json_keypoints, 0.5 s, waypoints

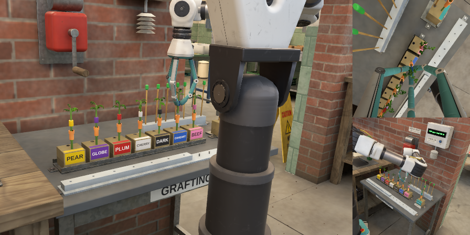R 487 -147 155, 0 0 -100, -99 -12 0, 6, tips 0 -10 199, 9 6 199, -6 3 199. Camera -446 414 401, 83 -49 -27, -50 -86 5
{"arm": {"points": [487.6, -147.4, 275.4, 500.5, -145.9, 155.4, 474.5, -148.9, 155.5], "thumb": [0.0, -10.4, 198.6], "index": [9.3, 5.6, 198.9], "middle": [-6.4, 3.4, 199.2]}}

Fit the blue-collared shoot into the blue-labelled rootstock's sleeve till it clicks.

{"arm": {"points": [487.3, -146.5, 249.0, 507.5, -144.2, 129.0, 466.8, -149.0, 129.0], "thumb": [0.0, 8.4, 190.5], "index": [-16.6, -9.3, 185.0], "middle": [19.2, -11.3, 185.3]}}
